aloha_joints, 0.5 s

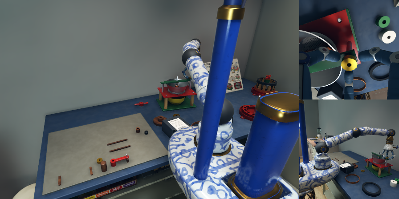R joints 5 63 -57 47 49 87 104, 622 -260 193, 1 0 -100, -83 -55 -1, 37, tips 0 -26 132, 24 13 132, -23 13 132. Torso joints 591. Base. Camera -415 500 686, 82 -34 -47, -39 -92 0
[0.095, 1.103, -0.989, 0.816, 0.849, 1.521, 1.807, 0.26, 0.000, -0.026, 0.132, 0.024, 0.013, 0.132, -0.023, 0.013, 0.132, 0.591, 0.000, 0.000, 0.000]

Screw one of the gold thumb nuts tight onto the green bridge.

[0.128, 1.073, -0.877, 0.803, 0.747, 1.495, 0.799, 0.27, 0.000, -0.027, 0.132, 0.024, 0.014, 0.132, -0.023, 0.013, 0.132, 0.591, 0.000, 0.000, 0.000]
